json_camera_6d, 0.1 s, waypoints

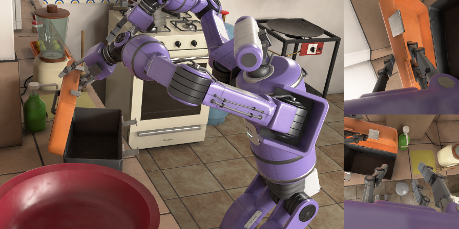R -201 -251 1887, -63 73 27, -11 -43 90, 80. L -339 -118 1724, -82 40 42, 56 73 39, 42. Camera 998, 9 -89 -45
{"right": {"position": [-0.201, -0.251, 1.887], "rotation": [-0.766, -0.539, -0.350, -0.109, -0.428, 0.897], "gripper": 0.080}, "left": {"position": [-0.339, -0.118, 1.724], "rotation": [0.146, -0.554, 0.819, 0.557, 0.731, 0.395], "gripper": 0.042}}

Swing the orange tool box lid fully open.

{"right": {"position": [-0.201, -0.252, 1.887], "rotation": [-0.769, -0.531, -0.356, -0.119, -0.428, 0.896], "gripper": 0.080}, "left": {"position": [-0.385, -0.116, 1.715], "rotation": [0.124, -0.587, 0.800, 0.690, 0.631, 0.356], "gripper": 0.042}}
